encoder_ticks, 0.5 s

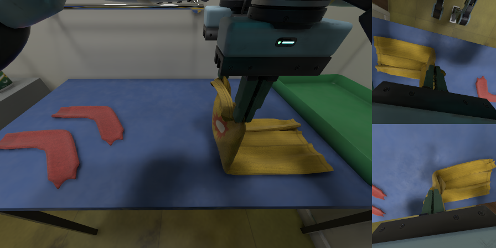R joints 156 18 -92 73 -67 104 56, 573 -92 191, 0 0 -100, 2 -100 0, 2. L joints 157 -3 -81 81 118 -100 89, 420 -93 191, -1 0 -100, 0 100 0, 4. Torso joints 213. Base. Head 0 45. Camera 255 0 332, 71 0 -71, 0 -100 0
3820,2252,1001,2876,1286,3227,2688,2,3835,2014,1121,2969,3391,905,3059,4,213,0,0,2048,2048,2560

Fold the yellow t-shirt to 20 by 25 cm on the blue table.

3817,2207,1004,2844,1286,3224,2700,0,3827,2064,1128,3023,3392,900,3067,0,213,0,-23,2048,2046,2559
